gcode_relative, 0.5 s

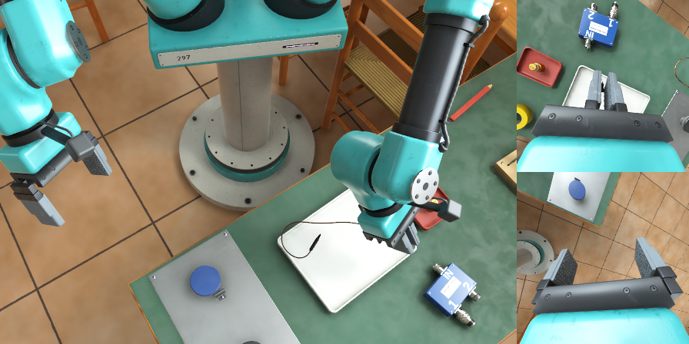R 618 -310 261, 47 23 -85, 80 -52 30, 94. L 712 186 107, 45 41 -79, 69 -72 1, 9. Camera 918 -96 875, -43 7 -90, 14 99 1

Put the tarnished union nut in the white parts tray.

T1 G91 G1 X-0.1 Y-0.1 Z0.0
T2 G91 G1 X-10.8 Y23.4 Z-53.4 A0.8 B-0.8 C2.4 S0.0
